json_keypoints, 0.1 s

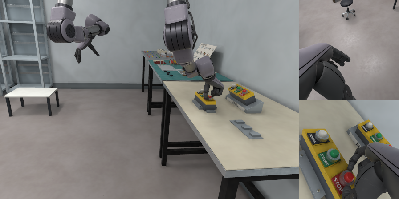R 298 -411 861, 0 0 -100, 86 -51 0, 19, tips 14 23 109, 23 70 110, 5 43 69, -11 41 61, -28 40 54. L 251 344 1023, 39 -8 -92, 49 -82 28, 96, tips 15 12 123, 26 -105 124, 5 -106 125, -16 -106 122, -40 -102 103. Base. Camera -776 -497 1211, 87 36 -34, 39 -92 4
{"right": {"points": [297.9, -411.9, 981.2, 281.5, -401.6, 861.2, 314.8, -421.3, 861.2], "thumb": [14.3, 22.7, 108.6], "index": [23.0, 69.6, 109.5], "middle": [5.0, 43.2, 69.2], "ring": [-11.5, 40.8, 61.5], "little": [-27.5, 39.5, 54.2]}, "left": {"points": [203.4, 353.8, 1133.2, 279.2, 296.5, 1039.7, 222.3, 392.2, 1006.9], "thumb": [15.0, 12.0, 123.1], "index": [25.9, -105.4, 124.4], "middle": [5.0, -106.2, 125.3], "ring": [-16.1, -106.4, 121.7], "little": [-39.7, -102.0, 103.2]}, "base": [0.0, 0.0, 0.000]}

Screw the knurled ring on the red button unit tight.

{"right": {"thumb": [14.4, 23.0, 108.6], "index": [22.6, 69.6, 109.4], "middle": [5.0, 43.9, 72.6], "ring": [-11.6, 39.8, 64.9], "little": [-27.6, 38.7, 57.9]}, "left": {"points": [203.4, 354.2, 1133.3, 279.2, 297.0, 1039.8, 222.3, 392.6, 1007.1]}, "base": [-0.1, 0.1, 0.000]}
